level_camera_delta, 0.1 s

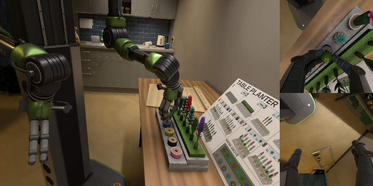R -281 334 344, -9 93 -35, 62 -22 -76, 126, tips 0 -75 146, 12 74 147, -12 74 147. L 152 359 598, -3 100 -1, 77 3 64, 20, tips 0 21 145, 12 -16 146, -12 -16 146. Base. Camera 453, 3 40 92, 100 -6 0

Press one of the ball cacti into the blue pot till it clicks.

R500500500i500500500m500500500 L499507500501500499485t500485495i500512496m500515494 B500500500
